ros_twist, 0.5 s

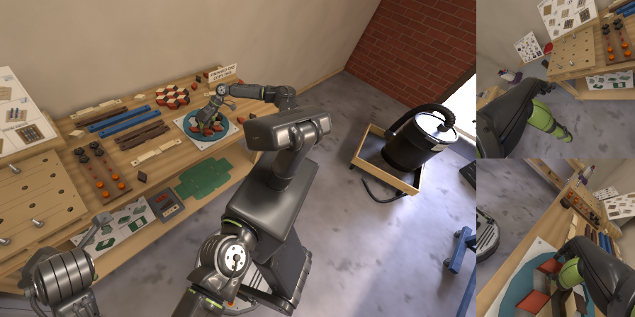R 473 -312 65, 0 0 -100, 29 96 0, 17, tips 15 24 124, 15 68 125, 6 45 63, -10 43 56, -22 42 51. L 332 428 284, 1 1 -100, -97 -26 -1, 96, tips 15 12 123, 21 -106 124, 4 -106 125, -13 -107 122, -28 -104 102. Base. Camera 11 356 889, 22 -58 -79, -85 -51 14

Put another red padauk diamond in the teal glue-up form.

right_twist: {linear: {x: 0.002, y: -0.002, z: -0.041}, angular: {x: 0.00, y: 0.00, z: 0.00}}
right_gripper: {position: 0.002}
right_thumb: {thumb_x: 0.000, thumb_y: 0.000, thumb_z: 0.000}
right_index: {index_x: 0.000, index_y: 0.000, index_z: 0.000}
right_middle: {middle_x: 0.000, middle_y: 0.000, middle_z: 0.000}
right_ring: {ring_x: 0.000, ring_y: 0.000, ring_z: 0.000}
right_little: {little_x: 0.000, little_y: 0.000, little_z: 0.000}
left_twist: {linear: {x: 0.000, y: 0.000, z: 0.000}, angular: {x: 0.00, y: 0.00, z: 0.00}}
left_gripper: {position: 0.096}
left_thumb: {thumb_x: 0.000, thumb_y: 0.000, thumb_z: 0.000}
left_index: {index_x: 0.000, index_y: 0.000, index_z: 0.000}
left_middle: {middle_x: 0.000, middle_y: 0.000, middle_z: 0.000}
left_ring: {ring_x: 0.000, ring_y: 0.000, ring_z: 0.000}
left_little: {little_x: 0.000, little_y: 0.000, little_z: 0.000}
cmd_vel: {linear: {x: 0.000, y: 0.000}, angular: {z: 0.000}}
